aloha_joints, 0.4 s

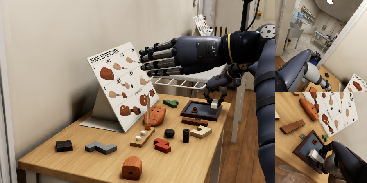R joints -42 21 63 129 37 -74 -12, 203 -598 59, -13 -33 -93, 92 -39 1, 18, tips 15 30 124, 24 63 125, 7 63 125, -11 42 56, -22 42 51. L joints 56 23 -42 136 20 -89 117, 497 -3 371, 42 -83 -36, -90 -43 -7, 96, tips 15 12 123, 21 -106 124, 4 -106 125, -13 -107 122, -28 -104 102. Torso joints 684. Base. Camera 600 750 518, -5 -95 -30, -100 5 2
[0.984, 0.408, -0.734, 2.377, 0.351, -1.554, 2.049, 1.00, 0.015, 0.012, 0.123, 0.021, -0.106, 0.124, 0.004, -0.106, 0.125, -0.013, -0.107, 0.122, -0.028, -0.104, 0.102, -0.735, 0.374, 1.107, 2.256, 0.647, -1.283, -0.207, 0.19, 0.015, 0.030, 0.124, 0.024, 0.063, 0.125, 0.007, 0.063, 0.125, -0.011, 0.042, 0.056, -0.022, 0.042, 0.051, 0.684, 0.000, 0.000, 0.000]

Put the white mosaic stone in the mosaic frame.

[0.984, 0.408, -0.734, 2.377, 0.351, -1.554, 2.049, 1.00, 0.015, 0.012, 0.123, 0.021, -0.106, 0.124, 0.004, -0.106, 0.125, -0.013, -0.107, 0.122, -0.028, -0.104, 0.102, -0.719, 0.352, 1.063, 2.235, 0.601, -1.249, -0.207, 0.04, 0.018, 0.058, 0.113, 0.022, 0.048, 0.120, 0.005, 0.050, 0.119, -0.011, 0.043, 0.056, -0.021, 0.041, 0.052, 0.684, 0.000, 0.000, 0.000]
